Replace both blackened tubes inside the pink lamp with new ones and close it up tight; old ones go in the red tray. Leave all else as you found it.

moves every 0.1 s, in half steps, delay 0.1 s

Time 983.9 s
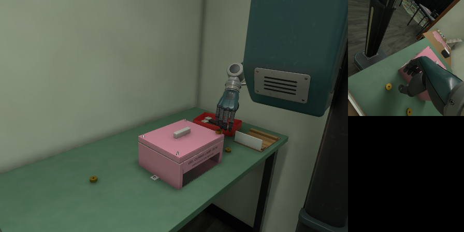C521 R560602482500600500457500410040t515519625i522574625m504574625r488575621l472577610e636513493

R509584506500514500500
R503564501500508500500e483522507
R501534497
hold
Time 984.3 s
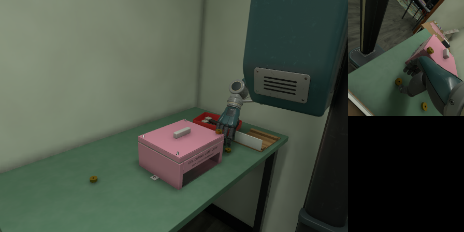C521 R562616484500600500451500413040t515519625i522574625m504574625r488575621l472577610e633518494

hold
R501498497
R501502497
R500520500
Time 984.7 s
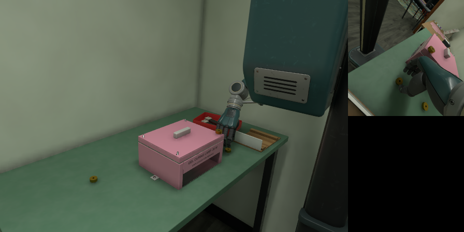C521 R562616483500600500451500413040t515519625i522574625m504574625r488575621l472577610e633518494

R500536500
R502540499
R501532497
R501518497
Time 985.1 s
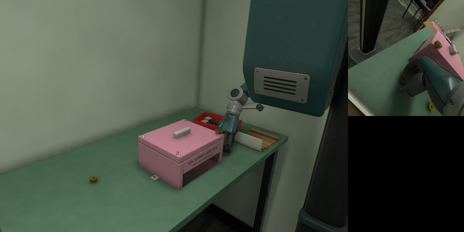C521 R562624484500600500451500413040t515519625i522574625m504574625r488575621l472577610e630523495

hold
hold
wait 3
R500498500
hold
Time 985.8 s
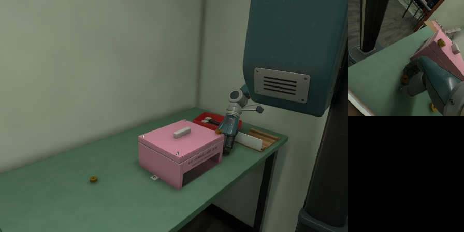C521 R562625484500600500451500413040t515519625i522574625m504574625r488575621l472577610e630523495

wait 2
Rt500506499i499496500m500496500r500495500l500496500
hold
Rt500505500i500496500m500496500l500496500
Rt500503500i500496500m500496500r500495500l500495500
